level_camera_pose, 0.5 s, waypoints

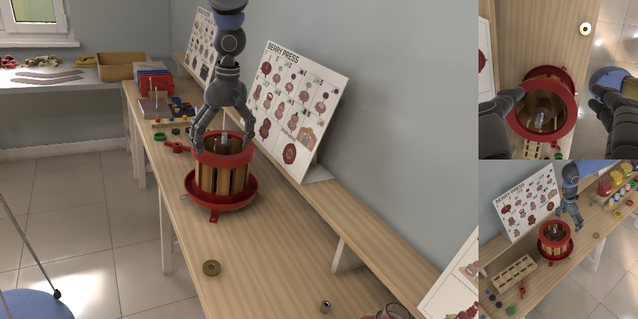R -9 422 813, 0 100 -1, -90 0 -44, 122, tips 0 -75 177, 15 70 178, -15 69 178. Base. Camera 1452, 4 50 86, 100 -8 0
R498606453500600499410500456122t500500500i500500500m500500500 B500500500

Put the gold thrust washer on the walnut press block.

R497621427501600499404500471089t500514500i500479500m500479500
